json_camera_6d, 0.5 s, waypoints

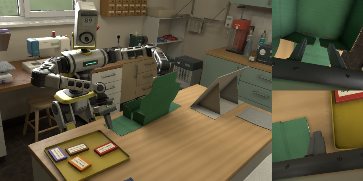R -135 189 1328, 27 96 6, -69 24 -68, 0. L 149 41 1607, -11 93 34, -72 -31 62, 52. Base. Camera 756, 8 -91 -40
{"right": {"position": [-0.135, 0.189, 1.328], "rotation": [0.670, -0.137, -0.729, -0.692, 0.238, -0.681], "gripper": 0.000}, "left": {"position": [0.149, 0.041, 1.607], "rotation": [-0.688, 0.172, -0.705, -0.716, -0.314, 0.623], "gripper": 0.052}, "base": [0.000, 0.000, 0.000]}

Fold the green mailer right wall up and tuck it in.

{"right": {"position": [-0.128, 0.215, 1.341], "rotation": [0.672, -0.134, -0.729, -0.692, 0.237, -0.682], "gripper": 0.000}, "left": {"position": [0.147, 0.054, 1.613], "rotation": [-0.675, 0.181, -0.715, -0.726, -0.332, 0.601], "gripper": 0.043}, "base": [0.000, 0.000, 0.001]}
